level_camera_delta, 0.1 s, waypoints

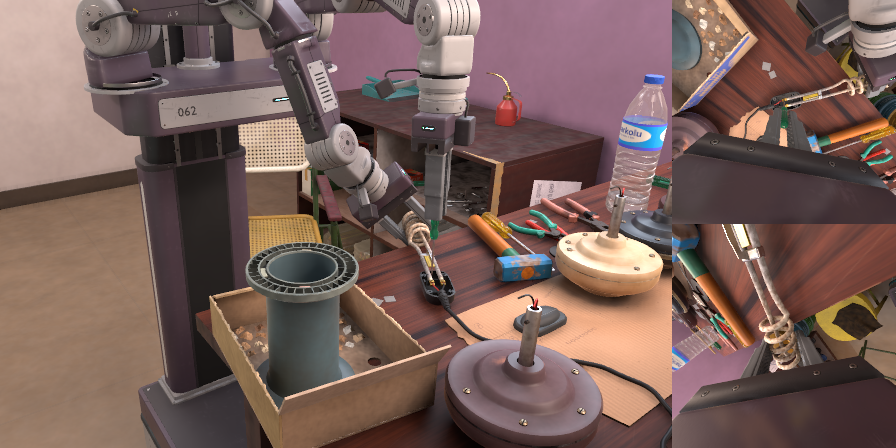R 154 448 991, 61 71 35, -76 65 0, 41. L 148 323 790, 2 100 -4, 44 3 90, 12. Camera 1313, 0 40 92, 100 -1 0

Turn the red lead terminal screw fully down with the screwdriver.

R500500500500502499490 L499500499500501499488
